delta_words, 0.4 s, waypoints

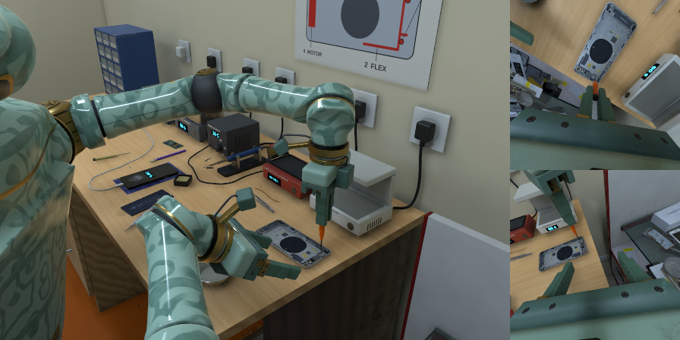R 28 447 549, 73 56 39, 48 -1 -88, 80. L 120 438 653, 0 100 0, 53 0 85, 10. Base. Camera 529, -1 46 89, 100 2 0

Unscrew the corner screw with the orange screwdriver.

R right 0 L left 1 up 2 near 1 cw 40 close 10 B500500500
